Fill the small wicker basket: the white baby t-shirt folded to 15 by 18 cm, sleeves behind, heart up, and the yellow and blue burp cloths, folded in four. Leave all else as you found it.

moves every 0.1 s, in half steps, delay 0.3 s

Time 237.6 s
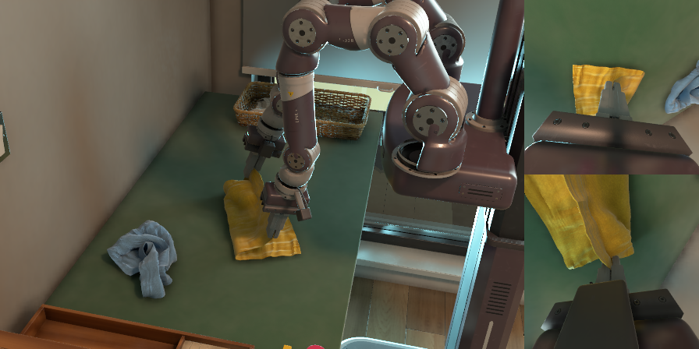C532 R495730610465594500408465482006e536609610 L509729547476597510404478481002e523604541

R528520506500500510500 L529520504509500509500
R531524505500500510500 L529522504509500509500
R529522504500500510500 L528522506507502507500
R522518504501500508500 L524518505504502505500
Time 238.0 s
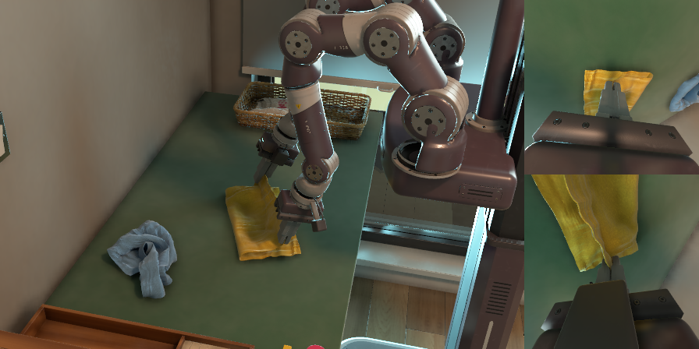C532 R501735611457590501411457482006e536614610 L515734549470594514406473480002e522612545

R518514503 L518512503503500502500
L509506501
R503500500 L506502499
hold
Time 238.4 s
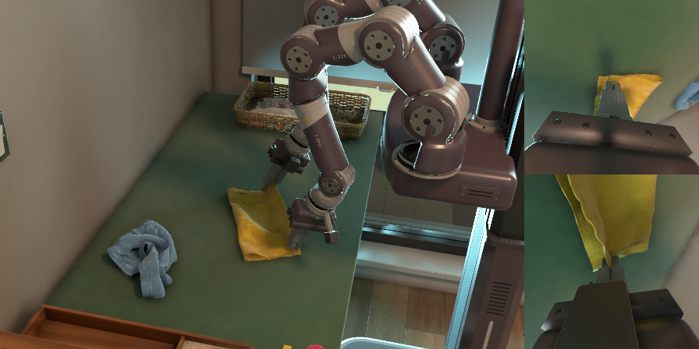C532 R507740612451587501414452482006e536620611 L520739550465592519407469480002e523620547

hold
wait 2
R501498498500500500524 L501498498500500503528
hold
L503498500500500500500
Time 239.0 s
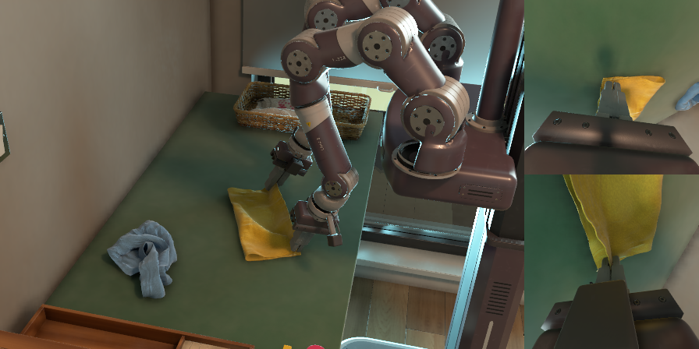C532 R508741612450587501415451482006e536621611 L522740550465592520407469479002e523622548

R502498501
hold
hold
hold
